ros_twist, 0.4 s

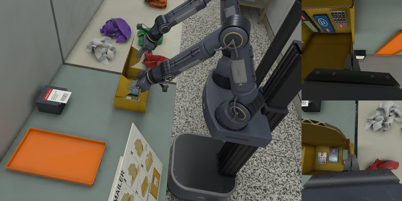R 568 -130 179, 46 3 -89, 10 -99 2, 2. L 567 116 170, 72 -7 -69, 12 99 2, 2. Base. Camera 451 915 958, 1 -68 -73, -98 -13 11

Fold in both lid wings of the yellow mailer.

right_twist: {linear: {x: -0.056, y: 0.022, z: -0.054}, angular: {x: 0.09, y: -0.61, z: -0.33}}
right_gripper: {position: 0.000}
left_twist: {linear: {x: -0.049, y: -0.019, z: -0.054}, angular: {x: -0.10, y: -0.61, z: 0.34}}
left_gripper: {position: 0.000}
cmd_vel: {linear: {x: 0.000, y: 0.000}, angular: {z: 0.000}}
